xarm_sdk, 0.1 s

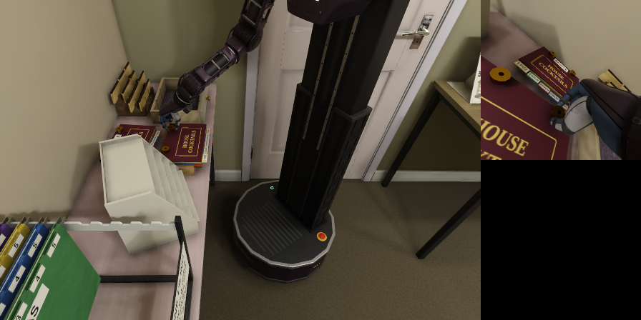R 401 -290 817, 0 1 -100, 76 -65 0, 10, tips 12 23 104, 14 55 105, 6 36 58, -8 34 52, -18 33 47. Base. Camera 687 509 1466, -43 -56 -70, -81 59 3
arm.set_servo_cartesian([400.9, -290.1, 817.5, -179.9, -0.5, 49.3])
arm.set_gripper_position(100)
arm.move_thumb(11.6, 23.4, 103.6)
arm.move_index(14.2, 54.8, 104.7)
arm.move_middle(5.6, 36.2, 58.0)
arm.move_ring(-8.5, 33.6, 52.3)
arm.move_little(-17.9, 33.2, 47.0)
base.move(0.0, 0.0, 0.0)

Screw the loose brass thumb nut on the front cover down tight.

arm.set_servo_cartesian([399.7, -290.1, 817.2, -179.9, 0.0, 24.8])
arm.set_gripper_position(0)
arm.move_thumb(12.1, 29.3, 102.1)
arm.move_index(14.3, 48.8, 103.1)
arm.move_ring(-8.6, 33.6, 51.5)
arm.move_little(-17.5, 33.1, 46.9)
base.move(0.1, 0.1, 0.0)
